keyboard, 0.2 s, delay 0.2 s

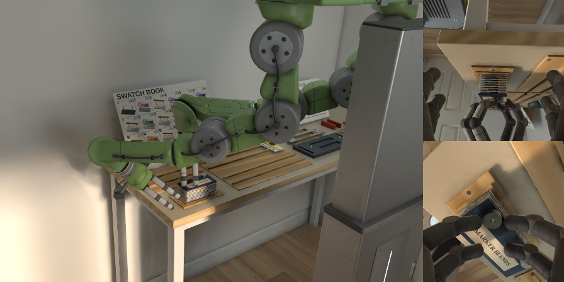R -41 660 1211, 7 100 0, -5 0 100, 23, tips 19 -19 130, 18 20 130, -18 19 131, -18 -20 131. L -128 652 1136, 57 70 43, -61 0 80, 126, tips 19 72 147, 18 -72 147, -18 -71 147, -18 71 147. Base. Camera 711, 2 39 92, 100 -4 0

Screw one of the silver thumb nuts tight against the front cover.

R> x10 thumb 0 -4 0 index 0 -2 0 middle 0 -2 0 ring 0 2 0
